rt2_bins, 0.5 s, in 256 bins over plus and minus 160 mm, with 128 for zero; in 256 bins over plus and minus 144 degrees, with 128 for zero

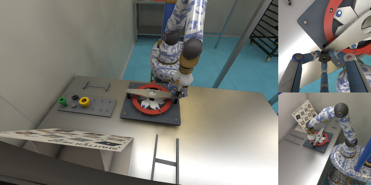R 436 60 120, 0 0 -100, -91 -40 0, 26, tips 0 -20 146, 18 10 146, -20 10 146. Base. Camera 920 -62 620, -67 -12 -73, -17 99 -1

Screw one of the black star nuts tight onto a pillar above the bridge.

0 128 128 128 128 128 131 195 128 109 136 152 139 142 106 140 140 128 128 128
